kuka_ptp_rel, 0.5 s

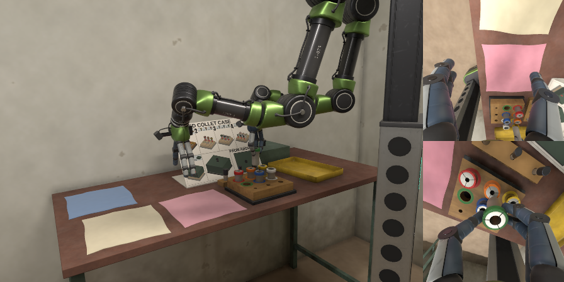R joints -37 4 98 34 -81 121, 399 97 163, 0 -1 -100, 12 -99 1, 26, tips 0 -21 144, 12 22 146, -12 22 146. L joints 43 11 95 38 -93 111, 467 493 193, 0 0 -100, 85 -53 0, 126, tips 0 75 145, 12 -74 147, -12 -74 147. Torso joints 832. Base. Camera -179 1237 474, 56 -80 -20, -82 -57 -4

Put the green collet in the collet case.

R: PTP_REL {A1 -5.66, A2 7.13, A3 -14.43, A4 1.27, A5 5.67, A6 -5.35}
R: GRIP(11.3)
L: PTP_REL {A1 -0.08, A2 -0.15, A3 0.32, A4 -0.04, A5 -0.04, A6 0.12}
